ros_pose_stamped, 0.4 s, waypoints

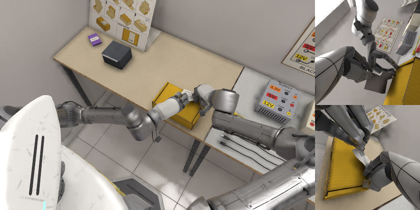R 624 -89 886, 4 2 -100, 56 82 4, 11, tips 16 37 134, 24 64 136, 6 65 135, -11 65 131. L 567 -32 958, 89 3 -46, -39 57 -72, 0, tips 18 -46 134, 25 -57 135, 6 -51 133, -11 -47 60. Base. Camera 122 -209 1751, 40 28 -88, 55 -84 -2
right_pose: {position: {x: 0.6237, y: -0.0895, z: 0.8861}, orientation: {x: 0.295, y: 0.955, z: 0.018, w: 0.016}}
right_gripper: {position: 0.0115}
right_thumb: {thumb_x: 0.0163, thumb_y: 0.0368, thumb_z: 0.1343}
right_index: {index_x: 0.0244, index_y: 0.0643, index_z: 0.1358}
right_middle: {middle_x: 0.0061, middle_y: 0.0646, middle_z: 0.1354}
right_ring: {ring_x: -0.0112, ring_y: 0.0651, ring_z: 0.1313}
left_pose: {position: {x: 0.5668, y: -0.0321, z: 0.9584}, orientation: {x: -0.404, y: 0.752, z: -0.231, w: 0.467}}
left_gripper: {position: 0.0000}
left_thumb: {thumb_x: 0.0179, thumb_y: -0.0463, thumb_z: 0.1339}
left_index: {index_x: 0.0245, index_y: -0.0571, index_z: 0.1345}
left_middle: {middle_x: 0.0064, middle_y: -0.0513, middle_z: 0.1330}
left_ring: {ring_x: -0.0109, ring_y: -0.0468, ring_z: 0.0602}
base: {forward: 0.0000, left: 0.0000, turn_left: 0.000}

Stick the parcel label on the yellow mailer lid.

right_pose: {position: {x: 0.6229, y: -0.0891, z: 0.8790}, orientation: {x: 0.296, y: 0.955, z: 0.021, w: 0.015}}
right_gripper: {position: 0.0125}
right_thumb: {thumb_x: 0.0159, thumb_y: 0.0363, thumb_z: 0.1346}
right_index: {index_x: 0.0250, index_y: 0.0645, index_z: 0.1353}
right_middle: {middle_x: 0.0061, middle_y: 0.0648, middle_z: 0.1356}
left_pose: {position: {x: 0.5742, y: -0.0321, z: 0.9744}, orientation: {x: -0.404, y: 0.754, z: -0.230, w: 0.464}}
left_thumb: {thumb_x: 0.0119, thumb_y: -0.0606, thumb_z: 0.1280}
left_index: {index_x: 0.0228, index_y: -0.0492, index_z: 0.1309}
left_middle: {middle_x: 0.0065, middle_y: -0.0499, middle_z: 0.1325}
left_ring: {ring_x: -0.0108, ring_y: -0.0465, ring_z: 0.0602}
base: {forward: 0.0000, left: -0.0003, turn_left: 0.000}
